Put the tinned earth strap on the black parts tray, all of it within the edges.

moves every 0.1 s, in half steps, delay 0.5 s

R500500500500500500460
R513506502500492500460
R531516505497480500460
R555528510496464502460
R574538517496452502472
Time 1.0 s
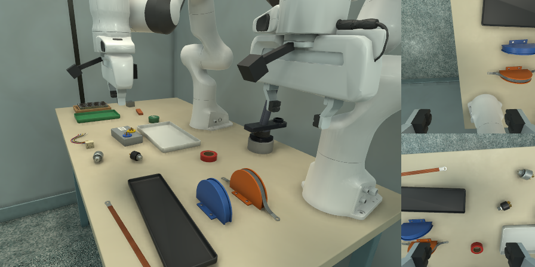C520 R444542415500600500452500587080e485451520 L536530345500600500451500587080e614448431

R587544519494444501500
R589546520494442501500
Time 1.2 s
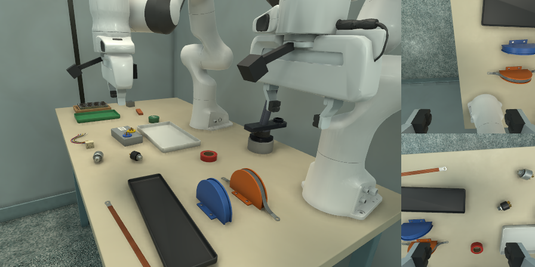C520 R445542415500600500450500586075e486451521 L536530345500600500451500587080e614448431

R587544519494442501500
R590544519494442501500
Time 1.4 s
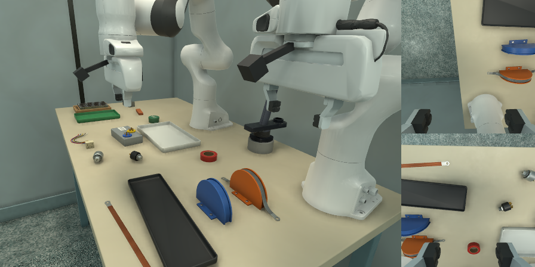C520 R451545416500600499439501579046e487450522 L536530345500600500451500587080e614448431

R587546519494444501500
R587546519494444501500
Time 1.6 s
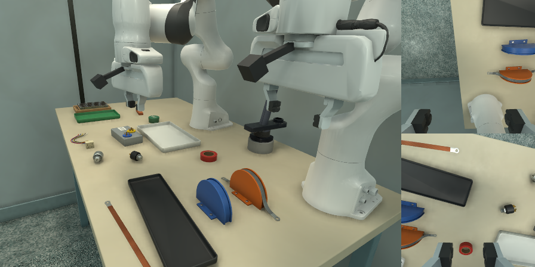C520 R461550418500600496423502564032e489449524 L536530345500600500451500587080e614448431

R587546519494442501500
R590546519494442501500
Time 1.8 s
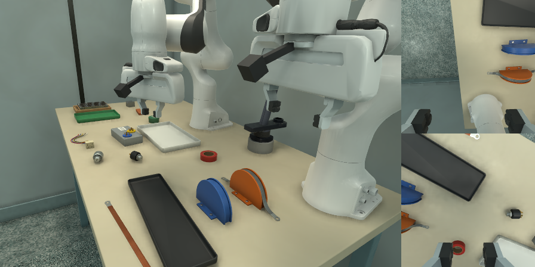C520 R470555420500600494411503545032e491448525 L536530345500600500451500587080e614448431

R589550518494446501500
R583556516494448501500
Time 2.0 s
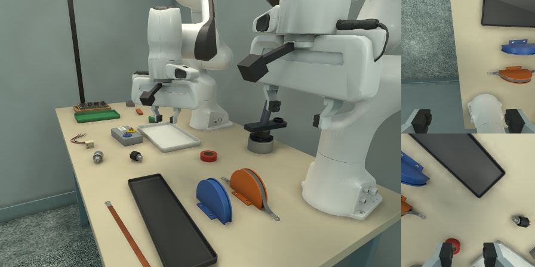C520 R480560422501600492403503524032e493447525 L536530345500600500451500587080e614448431

R572568510497456500500
R560580502497466500500
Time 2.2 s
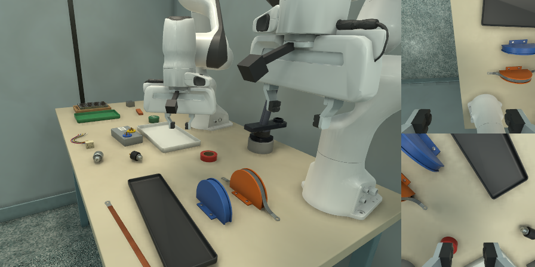C520 R490565424503600491400503501032e494448524 L536530345500600500451500587080e614448431

R546582499497476500500
R534574498497482500500
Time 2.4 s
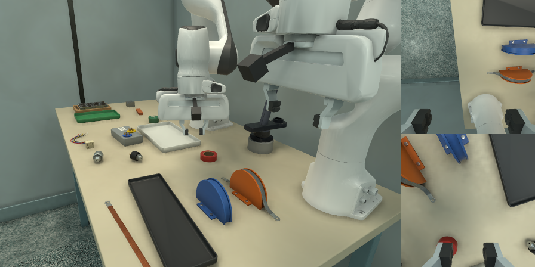C520 R500571426504599489402502480032e495448522 L536530345500600500451500587080e614448431

R524558495498488499500
R515544496498492499500
